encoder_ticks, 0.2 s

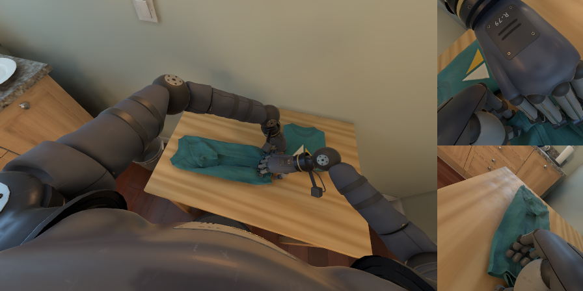R joints 14 45 -40 108 77 -63 -58, 372 -136 797, 0 8 -100, 0 100 8, 46, tips 16 16 124, 21 78 126, 4 77 125, -13 78 122, -28 80 109. L joints 74 -2 -110 67 92 -44 -23, 472 -122 801, 0 24 -97, 0 97 24, 0, tips 16 -37 125, 22 -52 126, 4 -52 127, -12 -47 122, -28 -49 110. Torso joints 738. Camera 114 14 1432, 48 11 -87, 22 -98 0
2208,2556,1593,3276,2927,1331,1388,46,16,16,124,21,78,126,4,77,125,-13,78,122,-28,80,109,2895,2030,793,2811,3094,1545,1792,0,16,-37,125,22,-52,126,4,-52,127,-12,-47,122,-28,-49,110,738

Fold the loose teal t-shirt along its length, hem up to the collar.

2207,2550,1592,3267,2932,1334,1379,37,15,21,124,21,73,126,4,72,125,-13,73,122,-28,73,109,2894,2029,794,2808,3096,1544,1789,0,21,-81,100,18,-25,112,5,-38,119,-12,-47,122,-28,-50,109,738
